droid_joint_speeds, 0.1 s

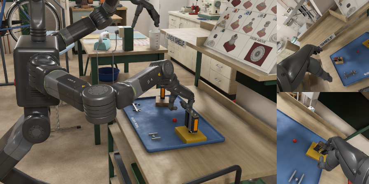R joints 86 64 -77 102 70 -64 41, 547 -302 132, 0 12 -99, 100 3 0, 16, tips 18 25 107, 18 68 108, 6 44 74, -10 40 66, -22 39 60. L joints 116 15 -59 80 69 -113 57, 497 47 425, 0 0 -100, -100 0 0, 96, tips 15 12 123, 21 -106 124, 4 -106 125, -13 -107 122, -28 -104 102. Torso joints 264. Base. Camera 82 -1329 638, 25 90 -36, 96 -27 1

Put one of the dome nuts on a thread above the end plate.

[-0.12, 0.24, -0.37, 0.75, -0.67, 0.03, 0.72, 0.83, 0.000, 0.000, 0.000, 0.000, 0.000, 0.000, 0.000, 0.000, 0.000, 0.000, 0.000, 0.000, 0.000, 0.000, 0.000, 0.00, 0.00, 0.00, -0.01, 0.00, 0.00, -0.01, 0.00, 0.000, 0.000, 0.000, 0.000, 0.000, 0.000, 0.000, 0.000, 0.000, 0.000, 0.000, 0.000, 0.000, 0.000, 0.000, -0.001, 0.000, 0.000, 0.00]
